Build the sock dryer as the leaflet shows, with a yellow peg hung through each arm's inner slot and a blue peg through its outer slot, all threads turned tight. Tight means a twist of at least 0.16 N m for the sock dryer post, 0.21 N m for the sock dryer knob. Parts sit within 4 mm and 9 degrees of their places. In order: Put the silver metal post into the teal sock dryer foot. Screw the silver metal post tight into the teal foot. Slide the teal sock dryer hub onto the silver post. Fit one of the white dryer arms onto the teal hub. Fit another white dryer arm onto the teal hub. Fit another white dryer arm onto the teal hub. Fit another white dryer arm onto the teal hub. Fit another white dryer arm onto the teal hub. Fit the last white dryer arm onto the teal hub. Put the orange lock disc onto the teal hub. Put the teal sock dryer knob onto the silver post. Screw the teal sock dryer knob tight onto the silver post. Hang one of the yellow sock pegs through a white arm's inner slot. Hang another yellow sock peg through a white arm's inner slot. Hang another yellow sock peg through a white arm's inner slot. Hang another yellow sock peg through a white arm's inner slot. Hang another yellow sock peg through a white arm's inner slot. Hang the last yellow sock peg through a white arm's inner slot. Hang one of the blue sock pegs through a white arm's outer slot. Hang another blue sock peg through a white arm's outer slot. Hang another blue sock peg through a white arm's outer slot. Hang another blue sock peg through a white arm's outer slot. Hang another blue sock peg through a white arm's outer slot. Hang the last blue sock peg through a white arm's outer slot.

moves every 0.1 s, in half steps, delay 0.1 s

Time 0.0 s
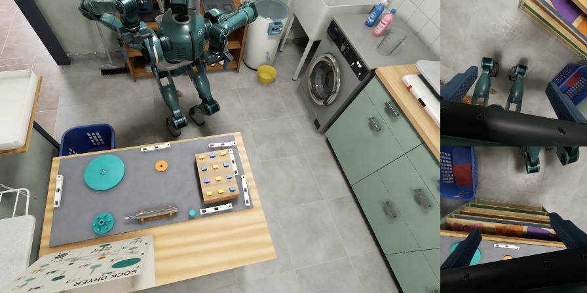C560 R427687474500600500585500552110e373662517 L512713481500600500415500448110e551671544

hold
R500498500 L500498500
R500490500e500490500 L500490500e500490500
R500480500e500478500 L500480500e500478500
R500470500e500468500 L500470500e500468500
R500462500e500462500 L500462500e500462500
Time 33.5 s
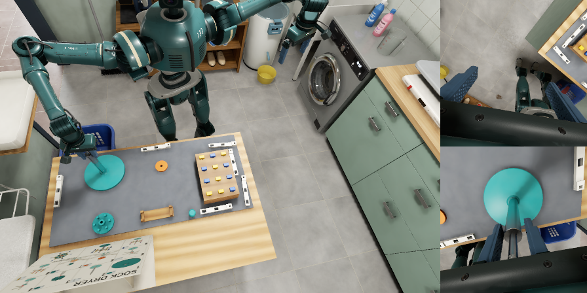C560 R387725365500600500404500472034e350649428 L586656448500600500419500442110e586628518

R500500500500400500500
R500500500500398500500
R500500500500398500500e498506501
R500500500500398500500
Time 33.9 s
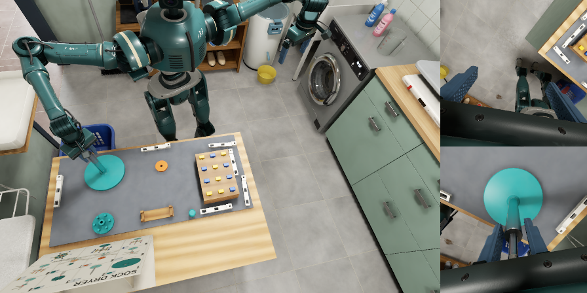C560 R387725365500600500451500413034e350650428 L586656448500600500419500442110e586628518

R500500500500398500500
R500500500500398500500e500504500
R500500500500400500500
R500500500500400500500
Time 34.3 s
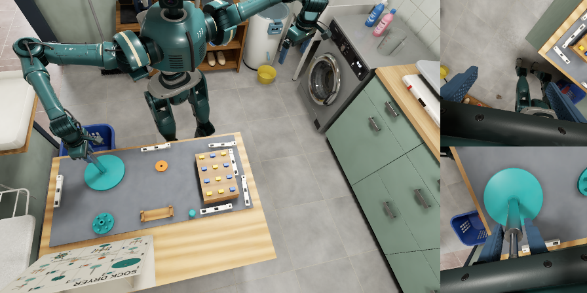C560 R387725365500600500527500404034e350651428 L586656448500600500419500442110e586628518

R500500500500398500500e498506501
R500500500500406500466
R500500500500442500500
R500500500500480500500
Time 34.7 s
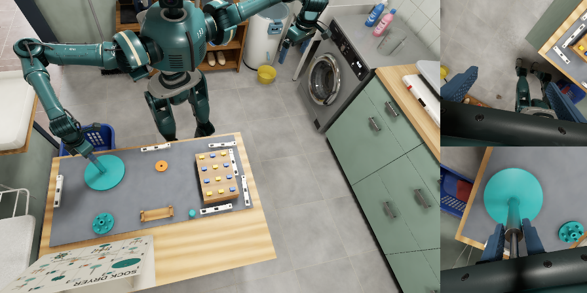C560 R387725365500600500583500445025e350652428 L586656448500600500419500442110e586627518

hold
R498500501500508500500
R498500501500544500500
R500500500500582500500e500502500
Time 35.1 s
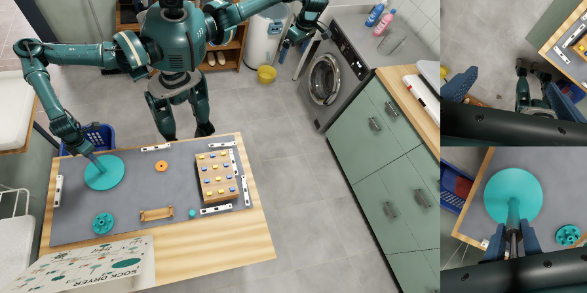C560 R387725365500600500582500442024e350652428 L586656448500600500419500442110e586628518

R500500500500598500500
R500500500500602500500
R500500500502602499500e501498497
R500500500502602499500
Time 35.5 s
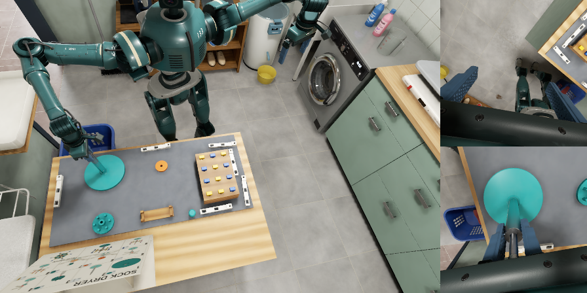C560 R387725365500600500521500402024e350651428 L586656448500600500419500442110e586628518

R500500500500602500500
R500500500500602500500e500498500
R500500500502602499500
R500500500502602499500
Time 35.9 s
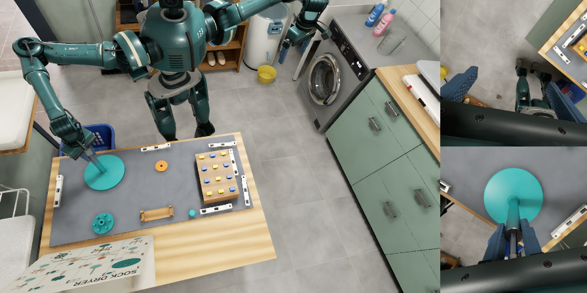C560 R387725365500600500446500416024e350650428 L586656448500600500419500442110e586628518

R500500500500602500500e500500500
R500500500500602500500
R500500500500602500500
R500500500500602500500e500498500
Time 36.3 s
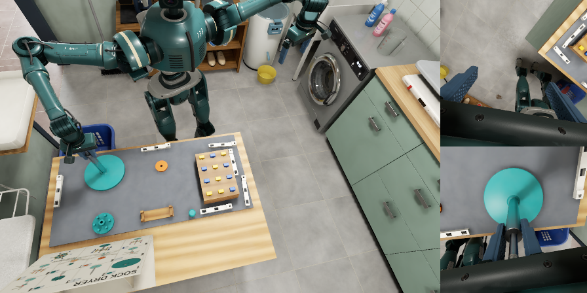C560 R387725365500600500402500479024e350650428 L586656448500600500419500442110e586628518

R500500500500602500500
R500500500500602500500
R500500500500602500500e500498500
R500500500500602500500
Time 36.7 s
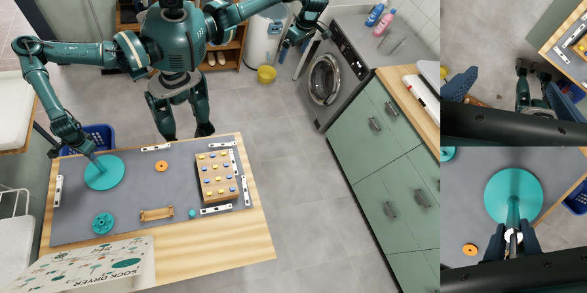C560 R387725365500600500416500554024e351649427 L586656448500600500419500442110e586628518

R500500500500602500500
R500500500500600500500e500498500
R498500501500600500500
R498500501500602500500
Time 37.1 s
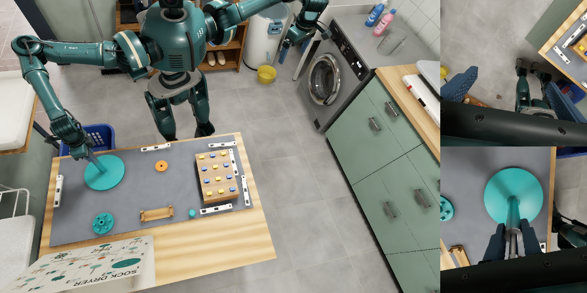C560 R387725365500600500478500597024e351648427 L586656448500600500419500442110e586628518

R500500500500602500500
R500500500500594500500e500500500
R498500501500558500500
R498500501500520500500
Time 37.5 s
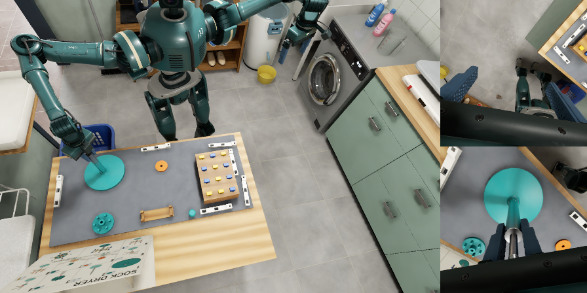C560 R387725365500600500547500588024e351647427 L586656448500600500419500442110e586628518

hold
hold
R498500501500500500510
hold
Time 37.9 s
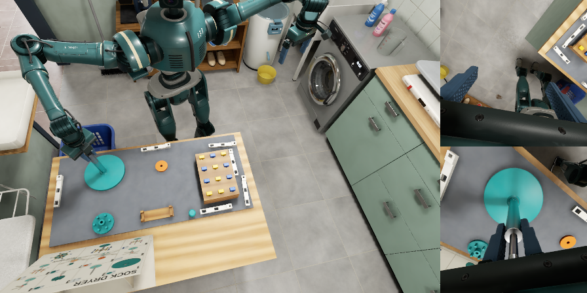C560 R387725365500600500550500586024e351647427 L586656448500600500419500442110e586628518

R500500500
hold
R502500499500492500500
R500500500500456500500
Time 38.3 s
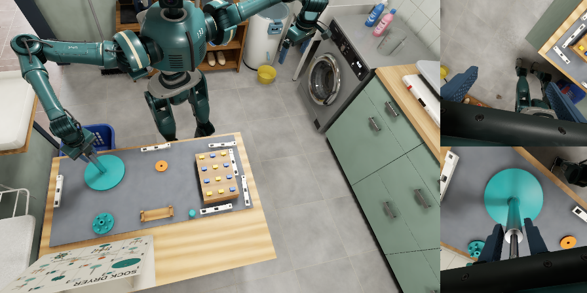C560 R387725365500600500550500587034e351647427 L586656448500600500419500442110e586628518

R500500500500418500500
R500500500500402500500e497508503
R500500500500400500500
R500500500500398500500
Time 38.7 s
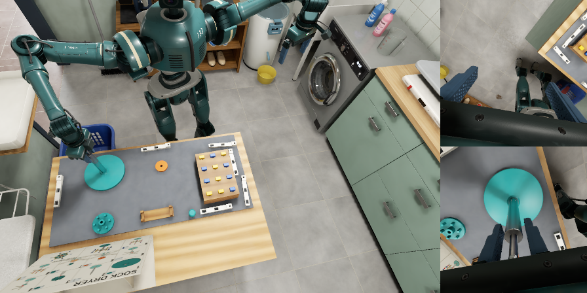C560 R387725365500600500491500600034e351648427 L586656448500600500419500442110e586628518

R500500500500398500500
R500500500500398500500e497508503
R500500500500398500500
R500500500500398500500
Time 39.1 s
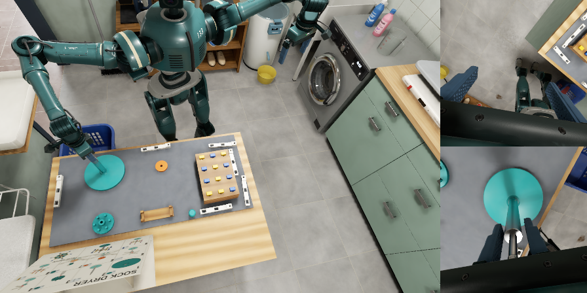C560 R387725365500600500423500564034e351649427 L586656448500600500419500442110e586628518

R500500500499398498500
R500500500499400498500e499506503
R500500500500400500500
R500500500500398500500
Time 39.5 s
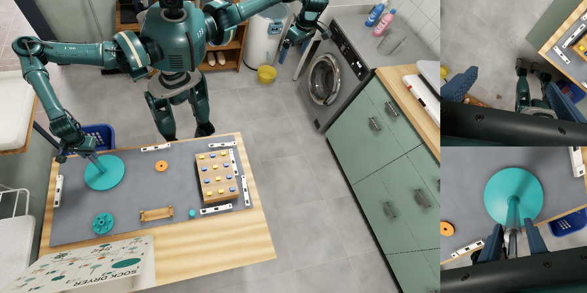C560 R387725365500600500400500492034e350649428 L586656448500600500419500442110e586628518

R500500500500398500500e498506501
R500500500500398500500
R500500500500400500500
R500500500500400500500e500504500
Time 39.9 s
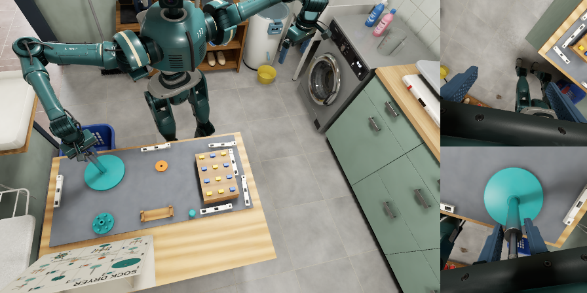C560 R387725365500600500435500424034e350650428 L586656448500600500419500442110e586627518

R500500500500398500500
R500500500500398500500
R500500500500398500500e498506501
R500500500499398498500
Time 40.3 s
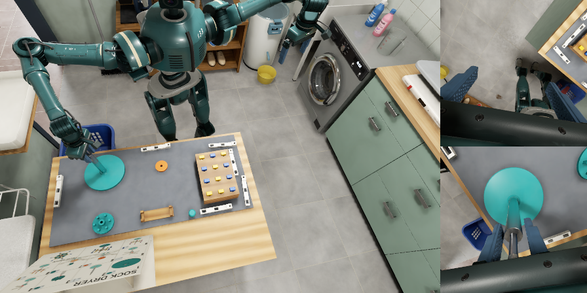C560 R387725365500600500508500400034e350650428 L586656448500600500419500442110e586628518

R500500500499398498500
R500500500500400500500
R500500500500406500466e499510498
R500500500500442500500
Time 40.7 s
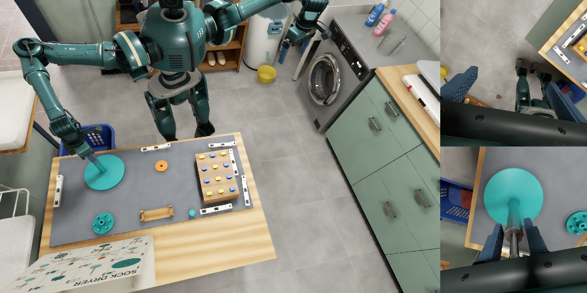C560 R387725365500600500575500434033e350651428 L586656448500600500419500442110e586628518

R500500500500480500500
hold
R498500501501508502500
R498500501501544502500
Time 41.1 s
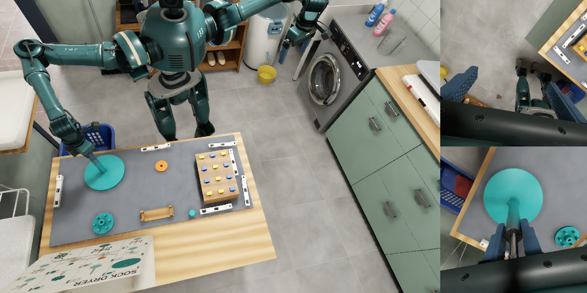C560 R387725365501600500585500447024e350652428 L586656448500600500419500442110e586628518

R498500501500582500500
R500500500500600500500
R500500500501602502500e501498497
R500500500500602500500
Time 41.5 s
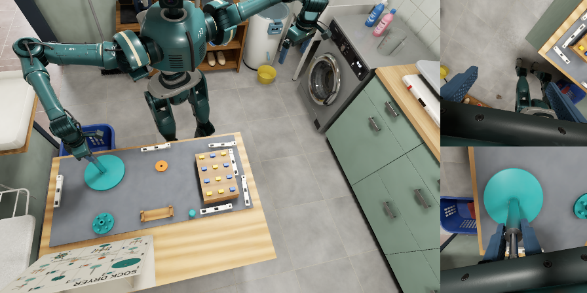C560 R387725365500600500539500408024e350651428 L586656448500600500419500442110e586628518

R498500501500602500500e500502500
R500500500500602500500
R500500500500602500500
R500500500502600499500
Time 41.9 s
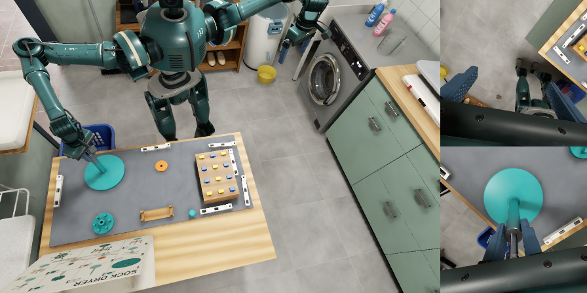C560 R387725365500600500463500407024e350651428 L586656448500600500419500442110e586627518

R500500500502602499500e500500500
R500500500502602499500
R500500500502602499500
R500500500502602499500e499502498
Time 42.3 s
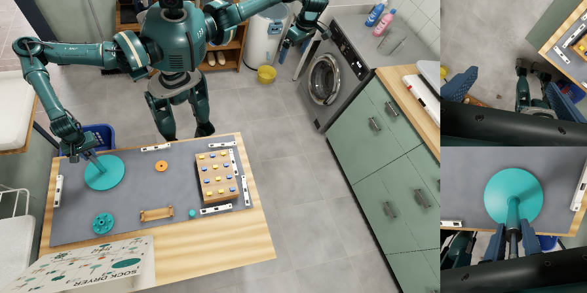C560 R387725365500600500408500460024e350650428 L586656448500600500419500442110e586628518

R500500500502602499500
R500500500502602499500
R500500500502602499500
R500500500500602500500e500500500
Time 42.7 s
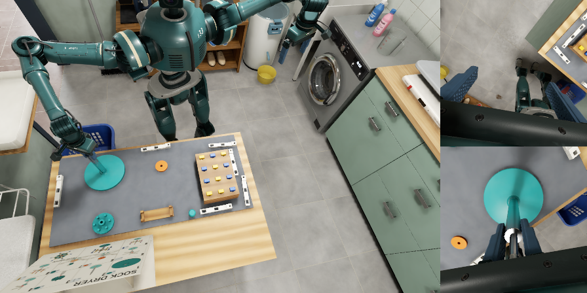C560 R387725365500600500407500537024e351649427 L586656448500600500419500442110e586627518

R500500500500602500500
R500500500499602498500
R500500500499602498500
R500500500500602500500e500500500
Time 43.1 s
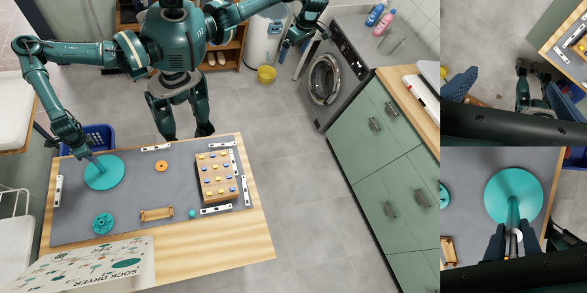C560 R387725365500600500460500592024e351648427 L586656448500600500419500442110e586627518

R500500500499602498500
R498500501499602498500
R500500500500594500500
R500500500500558500500e500502500
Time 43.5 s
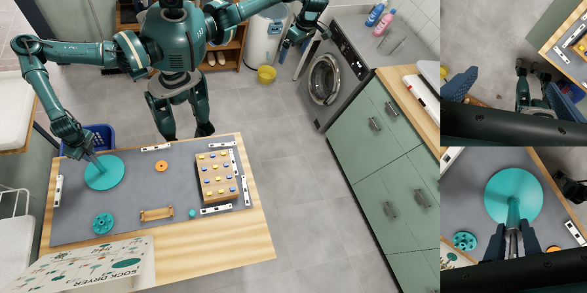C560 R387725365500600500536500593024e351647427 L586656448500600500419500442110e586628518

R498500501500520500500
hold
hold
R500500500500500500510
hold
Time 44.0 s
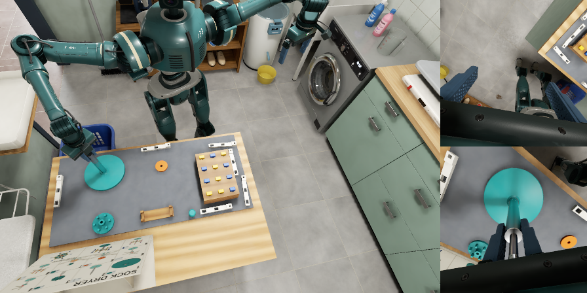C560 R387725365500600500551500586024e351647427 L586656448500600500419500442110e586628518

hold
R500500500
R500500500500492500500
R500500500500456500500
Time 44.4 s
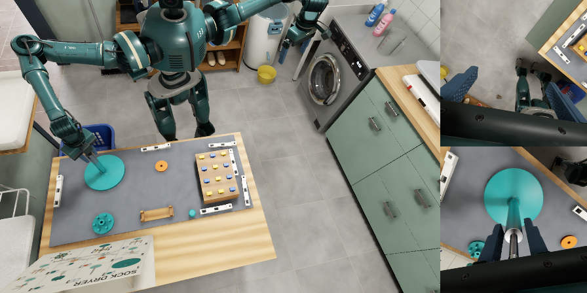C560 R387725365500600500551500586034e351647427 L586656448500600500419500442110e586628518

R500500500500418500500
R500500500499402498500e497508503
R500500500499398498500
R500500500500398500500
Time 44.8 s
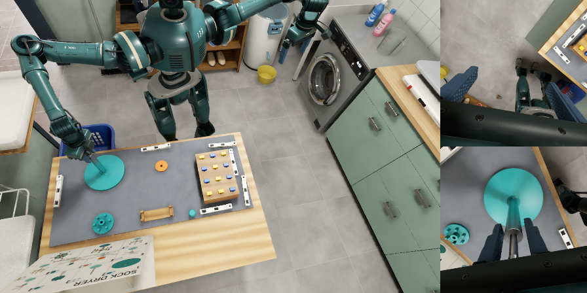C560 R387725365500600500502500600034e351648427 L586656448500600500419500442110e586628518

R500500500500398500500
R500500500500398500500e498508501
R500500500498398501500
R500500500498398501500
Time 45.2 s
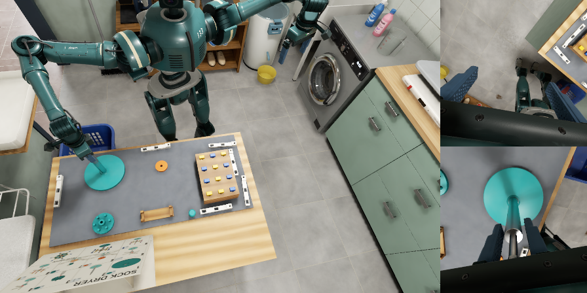C560 R387725365500600501430500572034e351649427 L586656448500600500419500442110e586628518

R500500500500398500500
R500500500500398500500e498510501
R500500500500400500500
R500500500500398500500
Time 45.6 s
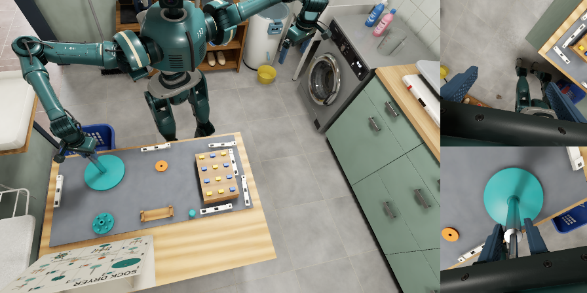C560 R387725365500600500400500502034e350650427 L586656448500600500419500442110e586628518

R500500500500398500500
R500500500500398500500e500504500
R500500500500398500500
R500500500500398500500
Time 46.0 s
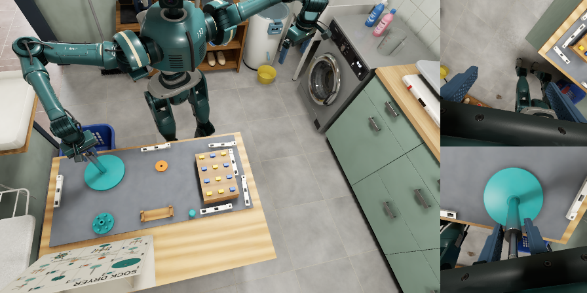C560 R387725365500600500428500431034e350650427 L586656448500600500419500442110e586628518

R500500500500398500500e498506501
R500500500500400500500
R500500500500400500500
R500500500500398500500e500504500
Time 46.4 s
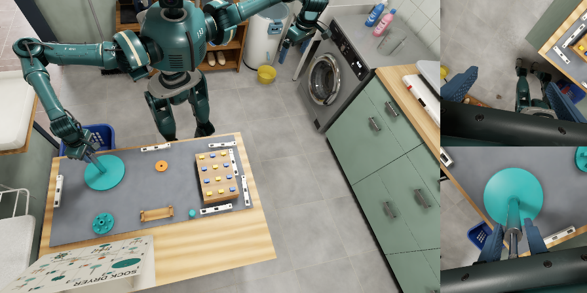C560 R387725365500600500498500400034e350651428 L586656448500600500419500442110e586627518

R500500500500398500500
R500500500500398500500
R500500500500406500466e498508501
R500500500500442500500
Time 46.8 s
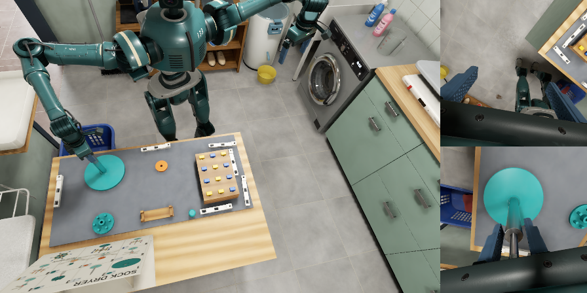C560 R387725365500600500569500428034e350651428 L586656448500600500419500442110e586628518

R500500500500480500500
hold
R498502501502508499500
R500502500502544499500
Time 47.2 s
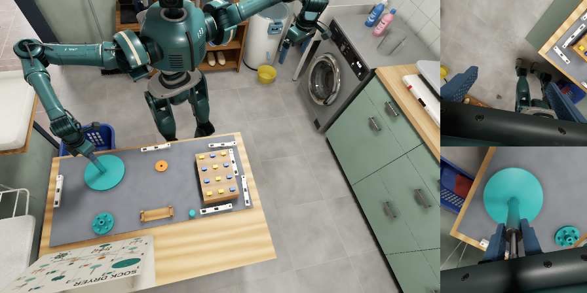C560 R387725365500600500585500448024e350652428 L586656448500600500419500442110e586627518

R500502500500584500500
R500502500500602500500e500500500
R500502500502604499500
R500502500502604499500
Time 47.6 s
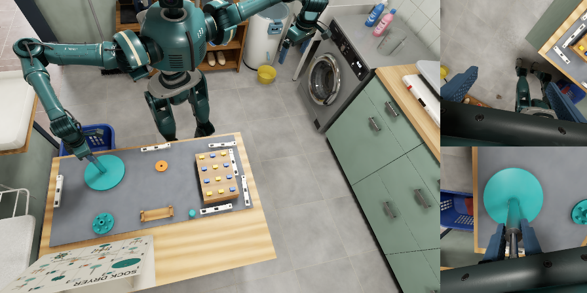C560 R387725365500600500547500412024e350652428 L586656448500600500419500442110e586628518

R500502500500604500500
R500502500500604500500e500500500
R500502500502604499500
R500502500502604499500
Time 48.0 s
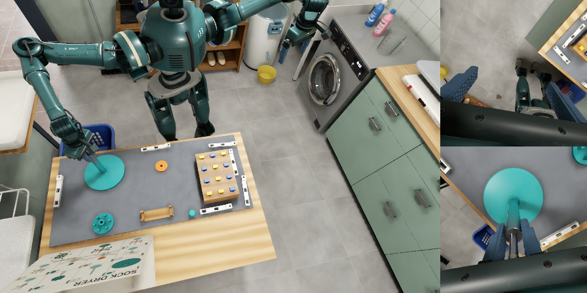C560 R387725365500600500469500405024e350651428 L586656448500600500419500442110e586628518

R500502500500604500500e500498500
R500502500500604500500
R500502500500604500500
R500502500500604500500e500500500
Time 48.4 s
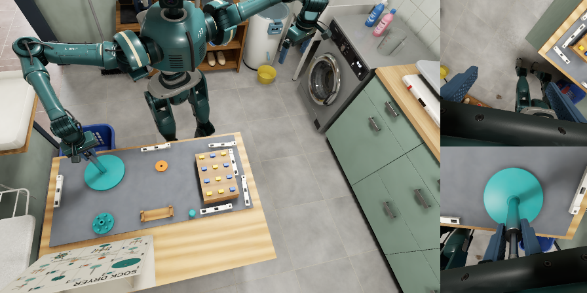C560 R387725365500600500411500455024e350650427 L586656448500600500419500442110e586628518

R500502500500604500500
R500502500500604500500
R500502500500604500500e500498500
R499502498500604500500
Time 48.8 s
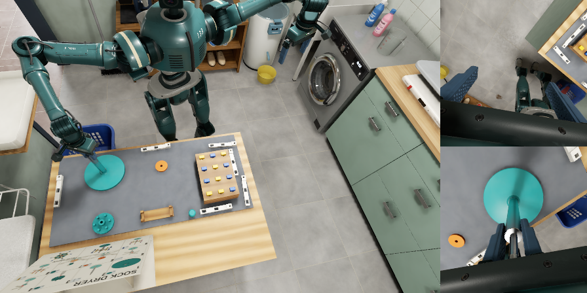C560 R387725365500600500406500533024e351649427 L586656448500600500419500442110e586628518

R499502498500600500500
R500502500500588500500
R498502501500574500500e499500503
R498500501500556500500
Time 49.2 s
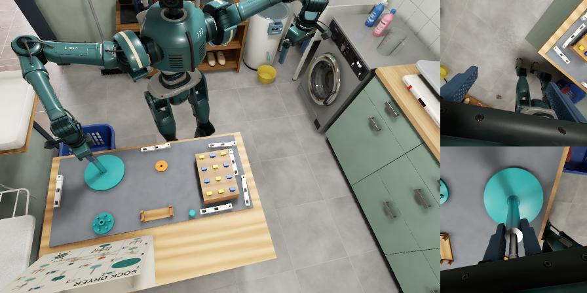C560 R387725365500600500453500588024e351648427 L586656448500600500419500442110e586628518

R500500500500542500500
R500500500500532500500
R500500500500522500500
R498500501500514500500
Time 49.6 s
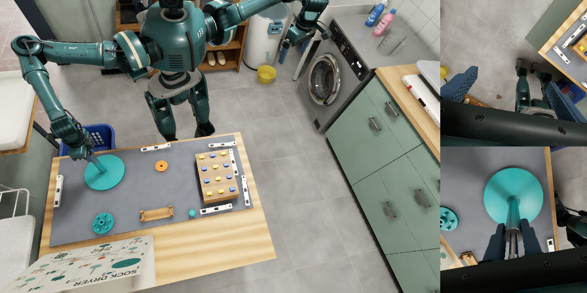C560 R387725365500600500486500599024e351648427 L586656448500600500419500442110e586628518

R498500501500508500500
hold
hold
R500500500500502500516
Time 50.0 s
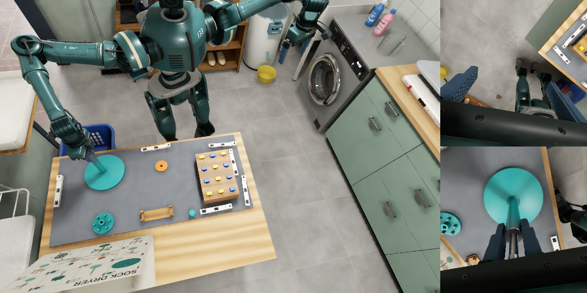C560 R387725365500600500492500600024e351648427 L586656448500600500419500442110e586628518

hold
hold
hold
R500482500
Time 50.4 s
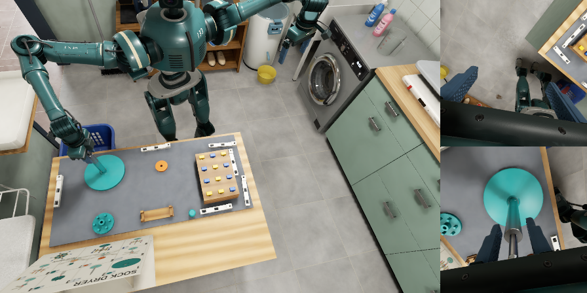C560 R387725365500600500493500600040e351648427 L586656448500600500419500442110e586628518

R500448500
R500418500e497498519
R501402497e496504512
R503410486499504498540
